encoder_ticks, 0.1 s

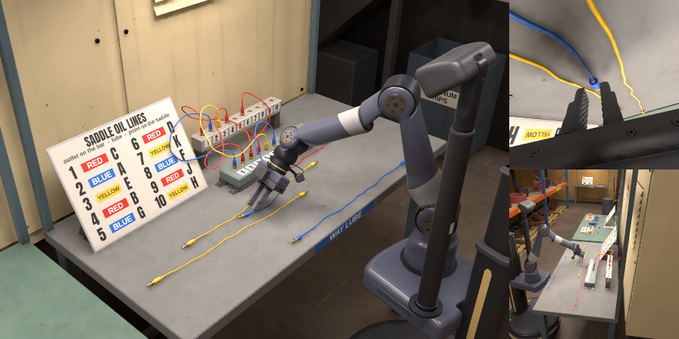R joints -32 29 90 47 46 96, 433 368 895, 3 64 -77, -100 6 1, 18. Torso joints 368. Base. Camera -729 1206 1937, 68 -49 -54, -59 -81 0
1688,2377,3075,2581,2574,3144,18,368,0,0,2048

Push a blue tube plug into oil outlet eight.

1665,2402,3066,2591,2544,3149,18,368,0,0,2048
